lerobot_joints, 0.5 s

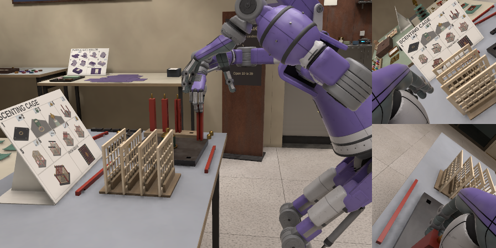R joints 115 45 -83 104 104 -62 -32, 484 -57 161, 0 -1 -100, 6 100 -1, 20, tips 15 28 125, 24 63 126, 6 64 125, -10 42 58. L joints -31 77 100 119 93 -90 15, 368 440 325, 0 0 -100, -100 0 0, 96, tips 15 12 123, 21 -106 124, 4 -106 125, -13 -107 122. Torso joints 360. Base. Camera 222 1402 481, 21 -95 -25, -98 -21 -2
{"right_j1.pos": 114.8, "right_j2.pos": 44.8, "right_j3.pos": -82.6, "right_j4.pos": 104.2, "right_j5.pos": 104.4, "right_j6.pos": -61.6, "right_j7.pos": -32.0, "right_grip.pos": 21, "right_thumb_x.pos": 15.5, "right_thumb_y.pos": 28.0, "right_thumb_z.pos": 124.6, "right_index_x.pos": 23.7, "right_index_y.pos": 62.7, "right_index_z.pos": 125.8, "right_middle_x.pos": 5.9, "right_middle_y.pos": 63.8, "right_middle_z.pos": 125.1, "right_ring_x.pos": -10.0, "right_ring_y.pos": 42.1, "right_ring_z.pos": 57.6, "left_j1.pos": -30.7, "left_j2.pos": 76.6, "left_j3.pos": 100.2, "left_j4.pos": 118.5, "left_j5.pos": 92.5, "left_j6.pos": -90.2, "left_j7.pos": 15.3, "left_grip.pos": 100, "left_thumb_x.pos": 15.0, "left_thumb_y.pos": 12.0, "left_thumb_z.pos": 123.1, "left_index_x.pos": 21.1, "left_index_y.pos": -105.7, "left_index_z.pos": 124.2, "left_middle_x.pos": 4.0, "left_middle_y.pos": -106.2, "left_middle_z.pos": 125.3, "left_ring_x.pos": -12.6, "left_ring_y.pos": -106.9, "left_ring_z.pos": 121.5, "t1.pos": 360.4, "forward.pos": 0.0, "left.pos": 0.0, "turn_left.pos": 0.0}

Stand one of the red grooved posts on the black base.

{"right_j1.pos": 114.2, "right_j2.pos": 44.8, "right_j3.pos": -82.7, "right_j4.pos": 104.1, "right_j5.pos": 104.0, "right_j6.pos": -61.2, "right_j7.pos": -32.3, "right_grip.pos": 24, "right_thumb_x.pos": 15.4, "right_thumb_y.pos": 26.9, "right_thumb_z.pos": 124.5, "right_index_x.pos": 24.0, "right_index_y.pos": 64.8, "right_index_z.pos": 125.9, "right_middle_x.pos": 6.0, "right_middle_y.pos": 65.7, "right_middle_z.pos": 125.0, "right_ring_x.pos": -10.0, "right_ring_y.pos": 42.1, "right_ring_z.pos": 57.5, "left_j1.pos": -30.8, "left_j2.pos": 76.6, "left_j3.pos": 100.2, "left_j4.pos": 118.5, "left_j5.pos": 92.5, "left_j6.pos": -90.2, "left_j7.pos": 15.3, "left_grip.pos": 100, "left_thumb_x.pos": 15.0, "left_thumb_y.pos": 12.0, "left_thumb_z.pos": 123.1, "left_index_x.pos": 21.1, "left_index_y.pos": -105.7, "left_index_z.pos": 124.2, "left_middle_x.pos": 4.0, "left_middle_y.pos": -106.2, "left_middle_z.pos": 125.3, "left_ring_x.pos": -12.6, "left_ring_y.pos": -106.9, "left_ring_z.pos": 121.5, "t1.pos": 360.3, "forward.pos": -0.2, "left.pos": 0.0, "turn_left.pos": 0.0}
